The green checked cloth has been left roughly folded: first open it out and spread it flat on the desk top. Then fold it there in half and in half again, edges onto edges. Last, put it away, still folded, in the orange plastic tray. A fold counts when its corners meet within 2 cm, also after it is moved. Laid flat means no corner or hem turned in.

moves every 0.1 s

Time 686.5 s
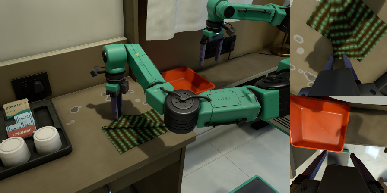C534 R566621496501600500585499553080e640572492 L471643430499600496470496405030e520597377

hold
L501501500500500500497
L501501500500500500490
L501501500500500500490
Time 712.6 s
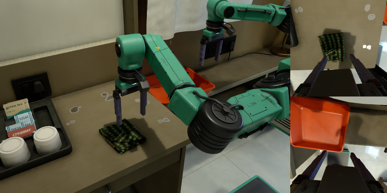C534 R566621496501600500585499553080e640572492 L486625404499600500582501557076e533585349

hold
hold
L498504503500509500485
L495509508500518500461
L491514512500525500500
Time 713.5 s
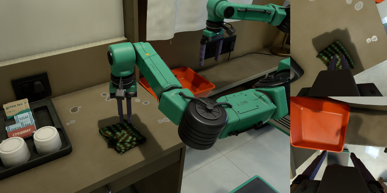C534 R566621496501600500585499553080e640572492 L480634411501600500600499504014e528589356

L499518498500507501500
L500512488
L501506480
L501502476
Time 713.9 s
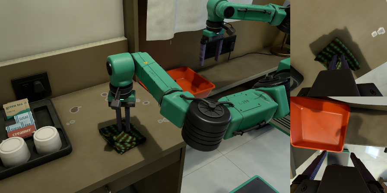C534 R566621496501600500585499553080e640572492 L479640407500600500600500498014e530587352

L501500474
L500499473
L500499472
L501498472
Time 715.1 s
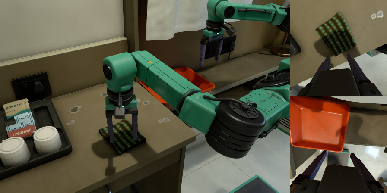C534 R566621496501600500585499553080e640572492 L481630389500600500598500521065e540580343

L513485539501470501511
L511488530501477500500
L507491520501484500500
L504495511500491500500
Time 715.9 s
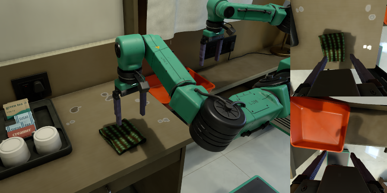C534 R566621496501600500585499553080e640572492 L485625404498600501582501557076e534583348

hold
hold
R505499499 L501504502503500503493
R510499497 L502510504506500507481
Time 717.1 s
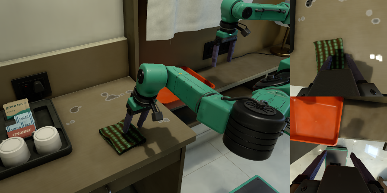C534 R580621493500600500585500553080e654572497 L485640409474595520581510558047e547577338

R520499495 L501507500
R521499495 L501501499500500500489
R521500495 L500499498
R521500495 L498499498500500500490
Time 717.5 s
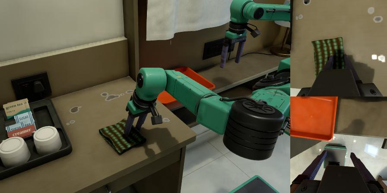C534 R588621491500600500585500552080e662573498 L485642408474595520581510558033e547577338

R521499494 L497499497
R520499494 L496499496500500500490
R520499495 L495499496
R520499495 L495500496500500500497
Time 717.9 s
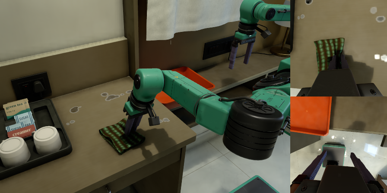C534 R597621488500600500585500552080e670573499 L483642407475595520581509558014e546577338

R519500495 L496500497
R518500495 L498499498500500501494
R517499496 L500499499500500501494
R517499496 L501498499
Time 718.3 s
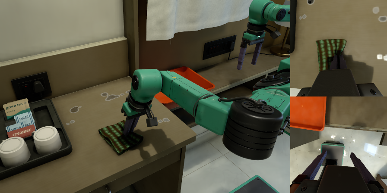C534 R605621487500600500585500553080e677574498 L482642406474594520581510558006e546577338

R515500496 L501492499
R514500496 L501486500
R513499497 L501488500500500500500
R511499497 L501493500
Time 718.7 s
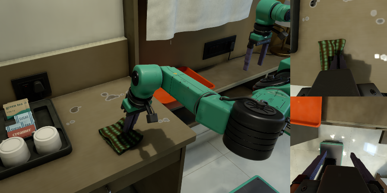C534 R611621485500600500585500552080e683575497 L482638406474595520581510558006e547577338

R506500498
hold
hold
L503487504e497505501
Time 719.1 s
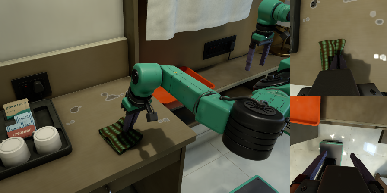C534 R612621485501600500585500553080e684575497 L482638406474595520581510558006e546577338

L505474509501501499500
R502499500 L506469513
L508469516501502499500
L511473524501502499500
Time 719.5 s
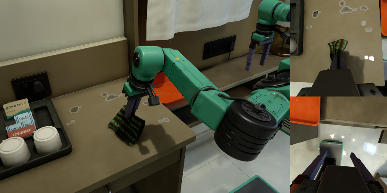C534 R612621485501600500585499553080e684575497 L484626412476595522582508557006e543579340

L514479532501501499500
L517485540501501499500
L519489545501502499500
L520492548501502500500
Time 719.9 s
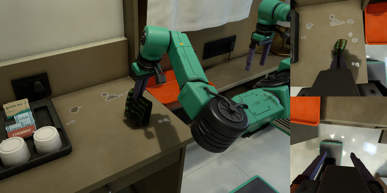C534 R612621485501600500585499553080e684575497 L491618429478595523583506555006e533584350

L520494548502502500500
L521496548502502500500
L521499547501502500500
L521501548501502500500
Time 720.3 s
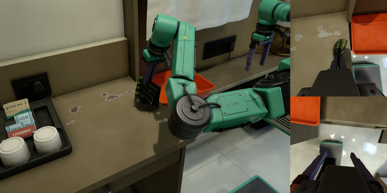C534 R612621485501600500585499553080e684575497 L499617450479594525585505553006e522595370

L521502549501502500500e492516550
L521503548501502501500
L521504546501502501500e500504543
Re501497499 L520508541e501500534
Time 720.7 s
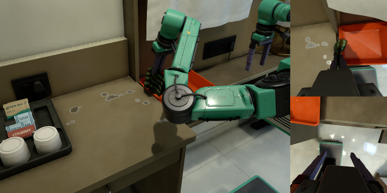C534 R612621485501600500585499553080e684575497 L508619471479594526586505551006e520600391

L518513534501501500500
L518520527
L518526520
L516528516500501500500
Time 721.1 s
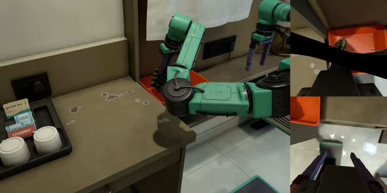C534 R612621485501600500585500553080e684574497 L515628484479594526586505550006e522602401

L515528513
L514526509
L514524507
L517520508500500500500
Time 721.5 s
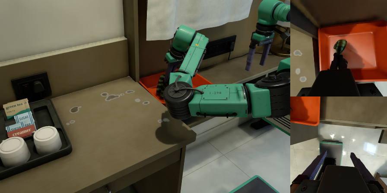C534 R612621485501600500585500553080e684574497 L521640489479594526587505549006e523607404

L521516511
L523515512500500501500
L523515512
L522516511
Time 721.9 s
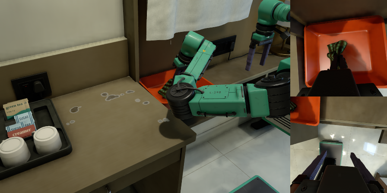C534 R612621485501600500585500553080e684574497 L531647494479594525587506549006e526611410

L521517510500500500500
L520517510
L519515510e508504513
L517512508
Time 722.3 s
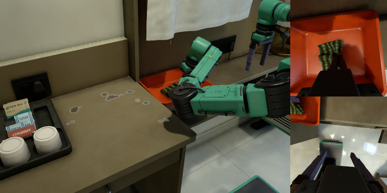C534 R612621485501600500585500553080e684574497 L539655499479594525587507550006e530614415

L514508506
L508505503
L503501501
L501499500
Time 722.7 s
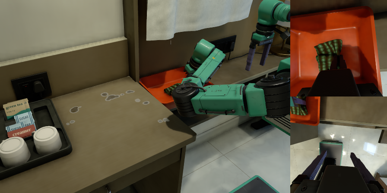C534 R612621485501600500585500553080e684574497 L543657501478594525587507550006e532615417

L501499500
hold
hold
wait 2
L499499498
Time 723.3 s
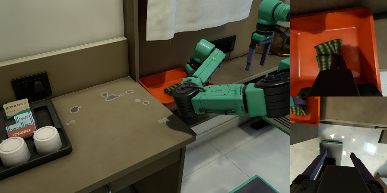C534 R612621485501600500585500553080e684574497 L543657501479594525587506550006e532615417

hold
hold
hold
L500499499500500500530
hold
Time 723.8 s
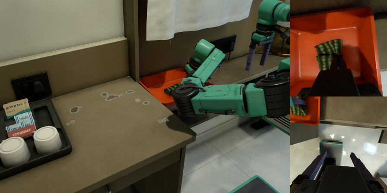C534 R612621485501600500585500553080e684574497 L543657501479594525587506550014e532615417

hold
hold
L501493498
L503481494
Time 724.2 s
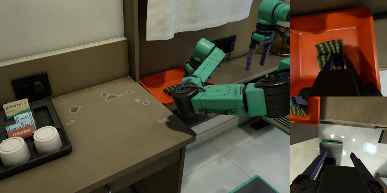C534 R612621485501600500585500553080e684574497 L543655500479594525587506549036e531615417

L501468489501500499514
L496459484502500498500
L491457481502500498515
L488458480e487478486
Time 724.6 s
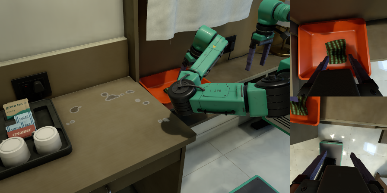C534 R612621485501600500585500553080e684574497 L541638494481594528587503549065e528610413

L488464482501501499507e487475485
L491473486e491484487
L494484491500500499500e496492494
L497492496
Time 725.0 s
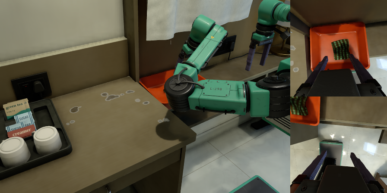C534 R612621485501600500585500553080e684574497 L537628489482594529587501549072e524603408

L499497498
hold
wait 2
L501499500
hold
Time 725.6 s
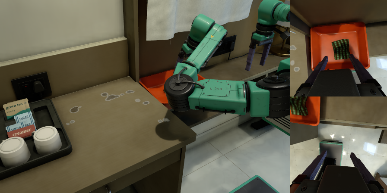C534 R612621485501600500585500553080e684574497 L537628489482594529587502549072e524603408

hold
hold
hold
hold
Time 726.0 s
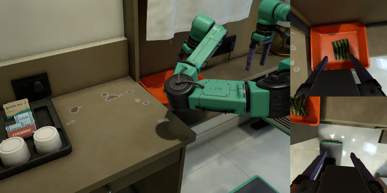C534 R612621485501600500585500553080e684574497 L537628489482594529587502549072e524603408

hold
hold
hold
hold
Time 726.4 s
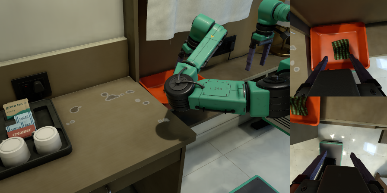C534 R612621485501600500585500553080e684574497 L537628489482594529587502549072e524603408

done
